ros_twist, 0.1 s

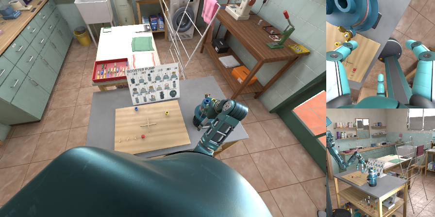R 487 6 282, 0 0 -100, -75 -66 0, 126, tips 0 -69 154, 63 36 153, -63 37 152. Base. Head 34 57. Camera 87 38 899, 45 31 -84, 56 -83 0

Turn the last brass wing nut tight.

twist: {linear: {x: 0.044, y: 0.058, z: 0.001}, angular: {x: 0.00, y: 0.00, z: 0.00}}
gripper: {position: 0.128}
thumb: {thumb_x: 0.000, thumb_y: 0.000, thumb_z: 0.000}
index: {index_x: 0.000, index_y: 0.000, index_z: 0.000}
middle: {middle_x: 0.000, middle_y: 0.000, middle_z: 0.000}
cmd_vel: {linear: {x: 0.000, y: 0.000}, angular: {z: 0.00}}
head: {pan: 0.00, tilt: 0.00}
